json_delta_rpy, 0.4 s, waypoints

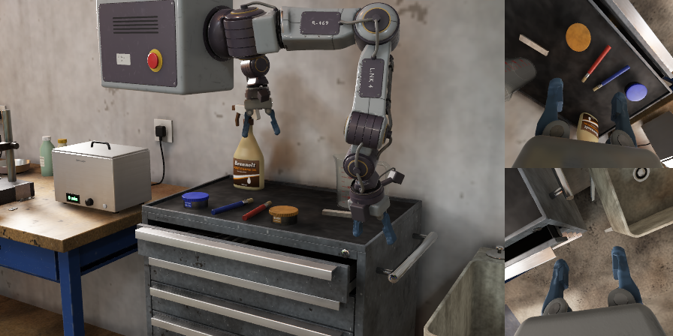R 161 -468 188, 34 0 -94, 1 -100 0, 64. L 312 -19 339, -2 -13 -99, -60 80 -9, 72. Base. Camera -919 -1100 603, 72 65 -22, 67 -74 0

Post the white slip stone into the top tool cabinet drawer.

{"right": {"position": {"x": -0.1, "y": 0.7, "z": -0.2}, "rotation": {"roll": 0.1, "pitch": 0.0, "yaw": 0.0}}, "left": {"position": {"x": -0.1, "y": 0.7, "z": 0.0}}, "base": {"forward": 11.9, "left": -65.3, "turn_left": -2.0}}
